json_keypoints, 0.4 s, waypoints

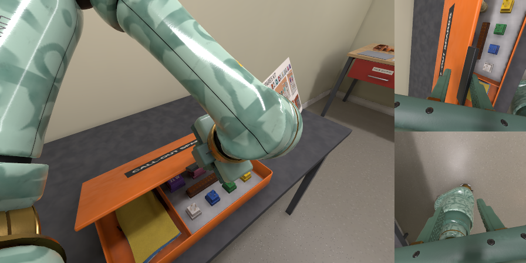R 336 -227 168, 0 1 -100, -24 -97 -1, 60. L 391 202 256, 29 53 -80, -26 -76 -60, 34. Base. Head 36 38. Camera 155 50 541, 64 46 -61, 58 -81 0
{"right": {"points": [336.0, -227.6, 287.6, 345.2, -188.2, 167.9, 326.3, -265.5, 167.4]}, "left": {"points": [356.1, 138.6, 351.3, 384.0, 181.3, 239.3, 398.1, 222.6, 271.8]}, "base": [0.0, 0.0, 0.000], "head": [0.620, 0.659]}

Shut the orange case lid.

{"right": {"points": [336.0, -227.7, 287.3, 345.2, -188.1, 167.5, 326.3, -265.5, 167.0]}, "left": {"points": [345.2, 107.4, 298.5, 375.7, 155.3, 189.4, 389.3, 194.7, 224.0]}, "base": [-0.1, 0.1, 0.000]}
